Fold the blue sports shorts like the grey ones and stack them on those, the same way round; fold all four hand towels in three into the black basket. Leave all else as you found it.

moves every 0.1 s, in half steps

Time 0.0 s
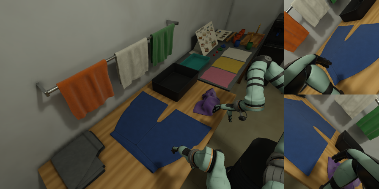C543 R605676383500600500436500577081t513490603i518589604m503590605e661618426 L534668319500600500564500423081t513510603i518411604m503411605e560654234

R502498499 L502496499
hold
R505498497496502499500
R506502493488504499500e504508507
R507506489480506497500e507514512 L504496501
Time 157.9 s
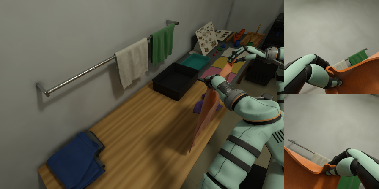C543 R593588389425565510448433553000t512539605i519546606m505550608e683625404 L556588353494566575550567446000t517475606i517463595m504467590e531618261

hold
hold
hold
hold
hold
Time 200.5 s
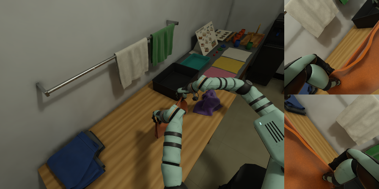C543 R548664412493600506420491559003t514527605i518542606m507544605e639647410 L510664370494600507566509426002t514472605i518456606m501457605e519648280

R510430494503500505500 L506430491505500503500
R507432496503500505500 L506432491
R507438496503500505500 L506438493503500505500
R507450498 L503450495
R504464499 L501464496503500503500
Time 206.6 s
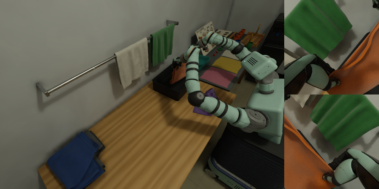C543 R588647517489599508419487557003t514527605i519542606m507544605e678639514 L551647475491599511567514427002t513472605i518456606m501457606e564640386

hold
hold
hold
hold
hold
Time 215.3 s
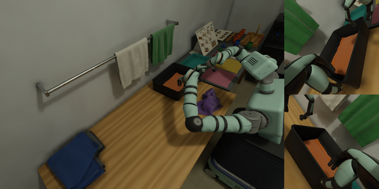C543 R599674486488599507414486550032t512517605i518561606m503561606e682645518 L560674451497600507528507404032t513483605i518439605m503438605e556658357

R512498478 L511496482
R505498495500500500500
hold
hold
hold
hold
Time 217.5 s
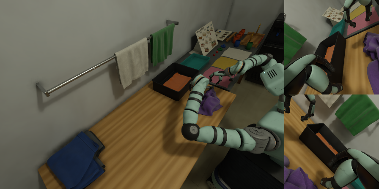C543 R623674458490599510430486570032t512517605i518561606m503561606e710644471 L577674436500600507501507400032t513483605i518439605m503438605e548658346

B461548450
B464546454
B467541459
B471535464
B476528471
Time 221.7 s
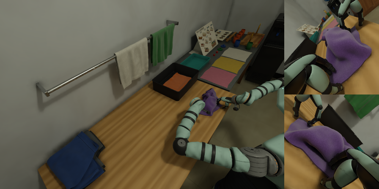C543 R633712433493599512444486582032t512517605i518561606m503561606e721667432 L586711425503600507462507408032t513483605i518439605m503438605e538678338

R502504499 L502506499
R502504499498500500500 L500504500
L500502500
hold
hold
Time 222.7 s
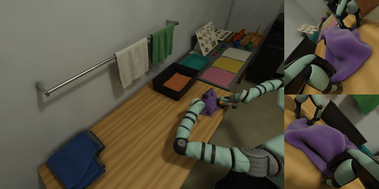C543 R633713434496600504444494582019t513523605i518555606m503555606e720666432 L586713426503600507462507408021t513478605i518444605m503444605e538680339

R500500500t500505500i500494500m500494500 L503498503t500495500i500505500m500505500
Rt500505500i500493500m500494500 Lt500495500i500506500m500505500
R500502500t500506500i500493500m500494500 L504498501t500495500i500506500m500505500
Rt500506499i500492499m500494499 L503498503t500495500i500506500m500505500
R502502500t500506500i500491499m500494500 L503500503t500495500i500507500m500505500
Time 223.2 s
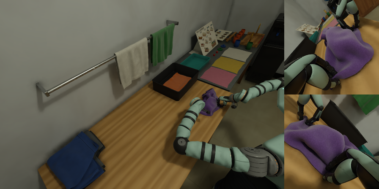C543 R632712434497600505444494582007t513528605i518548607m503547605e720666432 L587713427503600507462507408007t513471605i518452606m503451605e538680340

R501502502t500507499m500494499 L503500503t500495500i500507500m500505500
R500502502t500502500i500497499m500494500 Lt500494500i500507499m500505500
Rt500502499m500494500 L501500502t500492499i500508498m500506500
R501504502t501502499m500494499 L503500503t500496499i500504499m500506500
R501504502t502516495i499490496m500496497 L503500503m500507499
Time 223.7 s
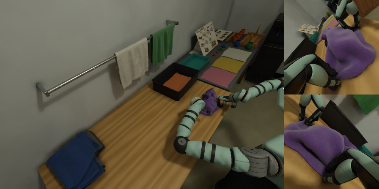C543 R632712435497600504443494582004t511527605i518545606m503541606e719666432 L587712428503600507462507408003t513472606i519456606m503457607e539680341

R500504502t504528489i498483493m501494495 L501502502t500486496i498508497m501504498
Rt506536483i497478489m501492494 Lt502473490i498515493m501506495
Lt504463483i497522489m501509494
L502500500t505463481i498524487m501511493
Ri497482490
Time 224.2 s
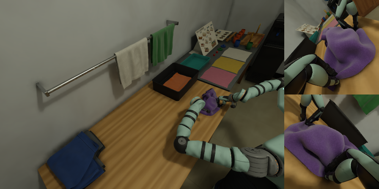C543 R632712435497600504444495582000t510531605i518541605m505543605e719666432 L587713428503600507462507408000t513469606i518456606m503457606e539680342

Lt505464481m503511494
R502502499
hold
Rm499488494
hold
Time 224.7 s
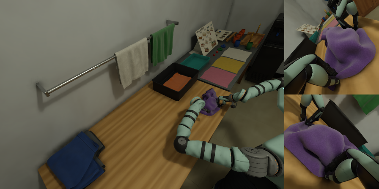C543 R632712435497600504444494582000t510532605i518541605m505544606e719666432 L587713428503600507462507408000t513469606i518456606m502457606e539680342

hold
Ri497482490
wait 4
R504496499 L500494498500498500500
R506488501500498500500 L500484498500494500500
R510476502502498500500 L500472500502488500500
R512464501503500503500 L500464500504484501500
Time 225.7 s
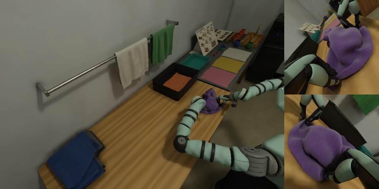C543 R633710436497600505443494582000t511532605i518539604m507544606e721665432 L587710429503600507467508406000t513469606i518456606m502457606e539678342

R514458502503500503500 L500460498504482501500
R515456504 L500456498502480500500
R514456503502498500500 L500456500502480499500
R514458503503498503500 L500456500502480499500
R515458504 L500456500502480500500
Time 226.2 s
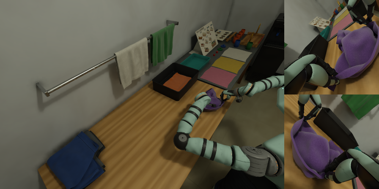C543 R636699437494600508442490581000t511532605i518539604m507544606e726659431 L587699429501599510485510402000t512469606i518457606m502457606e539672343

R515456504502500500500 L500456500504480501500
R514456502504498501500 L498456500504480501500
R514458502503498503500 L498458500502482500500
R514460503 L500460498502482500500
R512462503502500500500 L502462499502482499500
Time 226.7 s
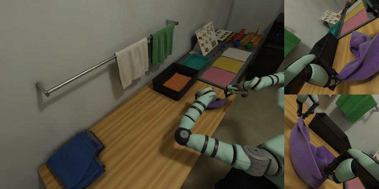C543 R640688438492599510442488580000t511532605i518539604m507544606e730653430 L586687429499599513503513401000t512469606i518457606m502457606e540665345

R510470501 L500470500502486499500
R508480500502500500500 L500480500502492500500
R504488501 L500488498
hold
hold
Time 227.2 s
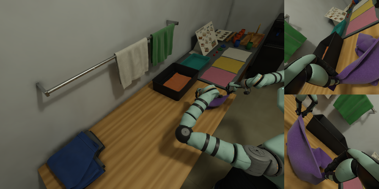C543 R641683439492599511442486580000t511532605i518539604m507544606e732651429 L586683429498599514510514402000t512469606i518457606m502457606e541662346

hold
hold
R502488499501500502500 L502490499502498500500
R501478502 L502480499
R503466505503502503500 L505470497504498499500
R504458507505504505500 L505462497506496500500
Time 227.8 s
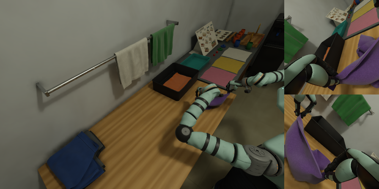C543 R641679440491599513442484580000t511532605i518539604m507544606e732649428 L586680429499599516512516402000t512469606i518457606m502457606e541660346

R504452509505504505500 L505458497506496500500
R503448511505504505500 L504454499507496498500
R504446509505504505500 L504452499509496498500
R504446509505504505500 L505452497508498500500
R504446507505504505500 L505452497508498500500
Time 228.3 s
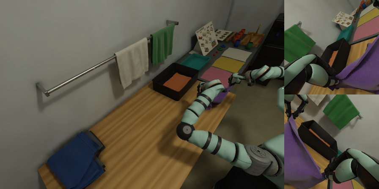C543 R642665443486598517446478581000t511532605i518539604m507544606e733644427 L587668429499598522515522404000t512469606i518457606m502457606e542656347

R504446507504504507500 L504450499508496500500
R504446507504502507500 L507450498506496500500
R506446508507504506500 L507452498507496498500
R507446506507504506500 L507450498509496498500
R507446506505504505500 L505450497508496500500
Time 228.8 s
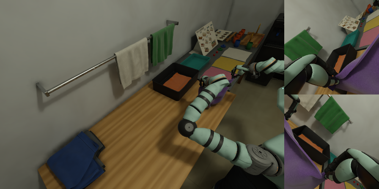C543 R643651446481596522451471582000t511532605i518539604m507544606e734639425 L588655430499596529519529406000t512469606i518457606m502457606e544650348

R507446504505504505500 L505450497508496500500
R509446504507502506500 L507450498508498500500
R509446504507502506500 L507448498508498500500
R507448504507502506500 L509448498510498501500
R507446504507502506500 L509448496510498501500
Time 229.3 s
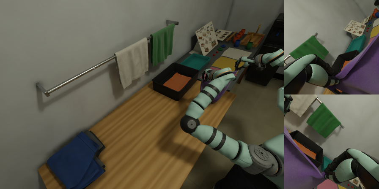C543 R644637448477593528454464581000t511532605i518539604m507544606e734634423 L590641430498593536521536409000t512469606i518457606m502457606e546644349

R507446504507502506500 L507448496508498500500
R508446502506502508500 L507446498509498498500
R508446502506502508500 L509446498511498499500
R509446504507502506500 L509448496510498501500
R507446504507502506500 L509448496508498500500
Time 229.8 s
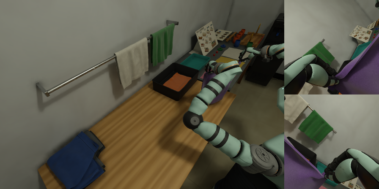C543 R646622450472590533458457580000t511532605i518539604m507544606e733630421 L591627430498590544523543413000t512469606i518457606m502457606e550639351

R506446501509502506500 L509446498508498500500
R506446501509502506500 L509446498510498501500
R506446501507502506500 L507446496510498501500
R506446501507502506500 L507446496508498500500
R508446500507502506500 L507446498508498500500
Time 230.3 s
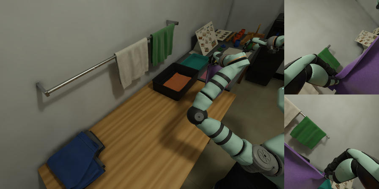C543 R647608451468586539462450578000t510532605i518539604m507544606e730626419 L593613430497586551525550417000t512469606i518457606m502457606e554633353

R508446500507502506500 L506446500510498501500
R506446500506502508500 L507446498510498501500
R504446499506502508500 L507446498510500501500
R507446498507502506500 L505446497510500501500
R507446498507500506500 L505446497508498500500
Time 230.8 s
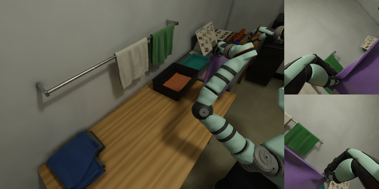C543 R649593452464582544466444576000t510532605i518539604m507544606e727621416 L595598431497582557525556421000t512469606i518457606m502457606e559627355

R507448498507500506500 L507450498508498500500
R507454498507502506500 L506454500508500500500
R503464497505502503500 L504462499508500500500
R503474497503500503500 L503474497
R503484497503500503500 L501486496
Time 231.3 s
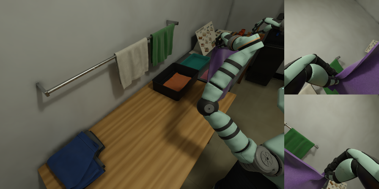C543 R650583452461579548469440573000t510532605i518539604m507544606e724618414 L595587431497578562526561425000t512469606i518457606m502457606e564623356

hold
hold
R500498498
hold
hold
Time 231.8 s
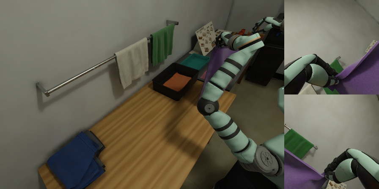C543 R650582452460578549469439573000t510532605i518539604m507544606e724618414 L595587431497578562526561425000t512469606i518456606m502457606e564622356

hold
hold
hold
hold
hold
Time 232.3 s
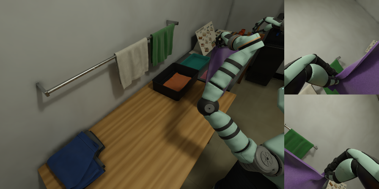C543 R650582452460578549469439573000t510532605i518539604m507544606e724618414 L595587431497578562526561425000t512469606i518456606m502457606e564622356

hold
hold
hold
hold
hold
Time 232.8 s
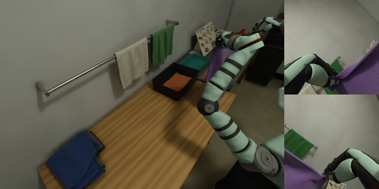C543 R650582452460578549469439573000t510532605i518539604m507544606e724618414 L595587431497578562526561425000t512469606i518456606m502457606e564622356

hold
hold
hold
hold
hold
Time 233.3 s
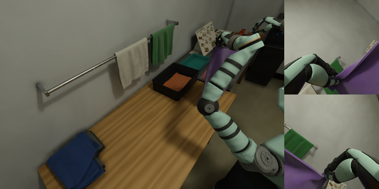C543 R650582452460578549469439573000t510532605i518539604m507544606e724618414 L595587431497578562526561425000t512469606i518456606m502457606e564622356

hold
hold
hold
hold
hold
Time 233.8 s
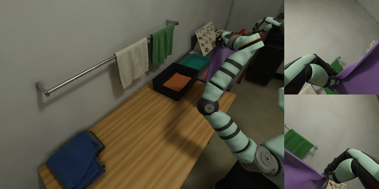C543 R650582452460578549469439573000t510532605i518539604m507544606e724618414 L595587431497578562526561425000t512469606i518456606m502457606e564622356

hold
hold
B499502504
B498507514
B496514529
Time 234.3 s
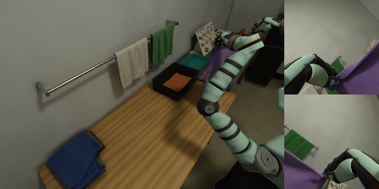C543 R647582452459578548468439572000t510532605i518539604m507544606e721618414 L593587429495578562527561425000t512469606i518457606m502457606e562622353

B494521543
R486494488500500498500 B492527554
B491531563
L500496494 B490533568
B489533569
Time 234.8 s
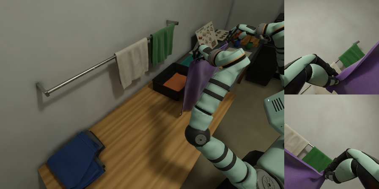C543 R602582430450578538453439564000t510532605i518539604m507544606e683618410 L554587397482578560543561433000t512469606i518457606m502457606e542622317

B490532567
B491530561
B492526552
Li497523488 B494519540
B497512525
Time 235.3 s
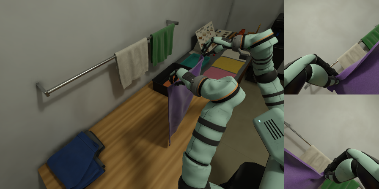C543 R564582400444578527440439552000t510532605i518538604m507544606e648618399 L524587357470578555556561444000t512469606i518457606m502457606e530623277

B499505511
hold
hold
hold
hold
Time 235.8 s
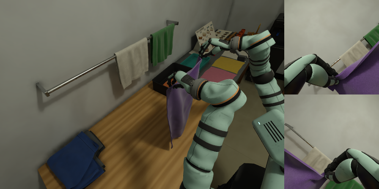C543 R562582399443578525439439551000t510532605i518538604m507544606e645618397 L523587355469578554557561445000t512469606i518457606m502457606e529623274

hold
hold
hold
hold
hold
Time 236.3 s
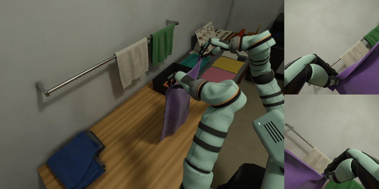C543 R562582398443578525439439551000t510532605i518538604m507544606e645618397 L523587355469578554557561445000t512469606i518457606m502457606e529623274

hold
hold
hold
hold
hold
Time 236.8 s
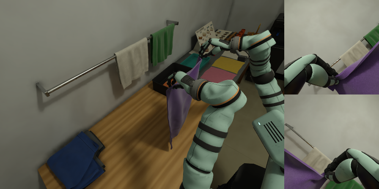C543 R562582398443578525439439551000t510532605i518538604m507544606e645618397 L523587355469578554557561445000t512469606i518457606m502457606e529623274

hold
hold
hold
hold
hold
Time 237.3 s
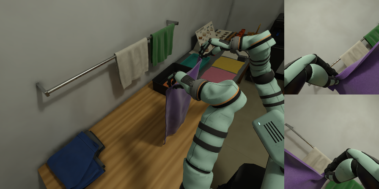C543 R562582398443578525439439551000t510532605i518538604m507544606e645618397 L523587355469578554557561445000t512469606i518457606m502457606e529623274

hold
hold
hold
hold
hold
